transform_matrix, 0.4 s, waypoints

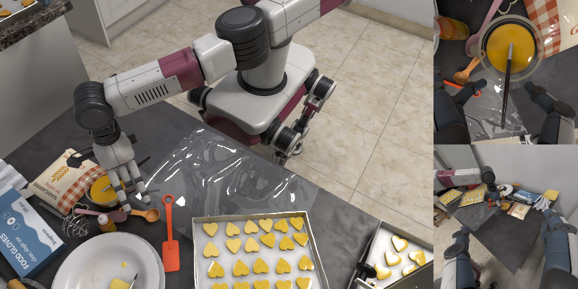R 508 -318 321, 64 62 -45, 65 -75 -12, 126, tips 0 -75 145, 23 74 147, 0 74 147, -23 74 147. L 723 -1 54, 1 7 -100, -46 -88 -7, 65, tips 0 42 141, 23 -102 129, 0 -41 143, -23 -103 129. Camera 936 420 755, -48 -34 -81, -58 82 0
right matrix: 0.416 0.645 0.641 0.508 0.210 -0.754 0.623 -0.318 0.885 -0.124 -0.449 0.321; gripper: 0.126; thumb: 0.000 -0.075 0.145; index: 0.023 0.074 0.147; middle: 0.000 0.074 0.147; ring: -0.023 0.074 0.147
left matrix: 0.885 -0.464 0.013 0.723 -0.464 -0.883 0.075 -0.001 -0.023 -0.072 -0.997 0.054; gripper: 0.065; thumb: 0.000 0.042 0.141; index: 0.023 -0.102 0.129; middle: 0.000 -0.041 0.143; ring: -0.023 -0.103 0.129

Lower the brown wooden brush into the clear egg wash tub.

right matrix: 0.415 0.645 0.641 0.508 0.210 -0.754 0.623 -0.318 0.885 -0.124 -0.449 0.321
left matrix: 0.885 -0.464 0.013 0.722 -0.464 -0.883 0.075 -0.001 -0.023 -0.072 -0.997 0.080; gripper: 0.066; thumb: 0.000 0.043 0.141
